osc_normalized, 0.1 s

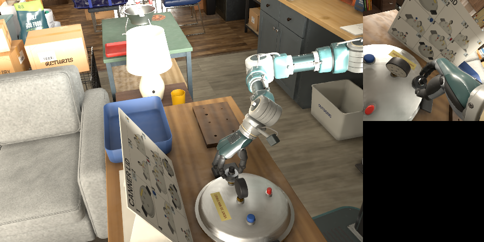R 621 -33 93, 0 0 -100, 99 -14 0, 38, tips 16 17 125, 24 70 126, 6 69 126, -10 43 56, -22 42 51. Base. Camera 988 662 829, -25 -79 -57, -94 34 -6

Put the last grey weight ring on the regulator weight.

[-0.003, 0.002, 0.007, 0.000, 0.000, 0.000, 0.09, -0.001, -0.018, 0.000, 0.000, 0.023, 0.000, 0.000, 0.026, 0.000, 0.000, 0.000, 0.000, 0.000, 0.000, 0.000, 0.000, 0.000, 0.000]
